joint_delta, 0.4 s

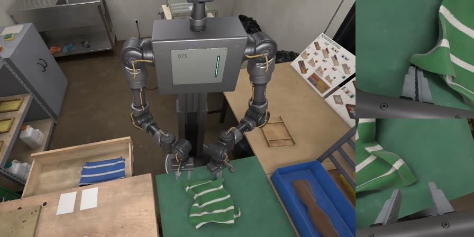R joints 3 8 -39 106 -15 -93 55, 383 -81 888, 24 0 -97, 0 -100 0, 50. L joints 7 15 -55 102 13 -93 70, 374 113 859, 21 11 -97, 48 -88 0, 2. Torso joints 944. Base. Camera 784 -81 1864, -63 -1 -77, 2 100 -4

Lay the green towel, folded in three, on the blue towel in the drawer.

L452523564549466518399498
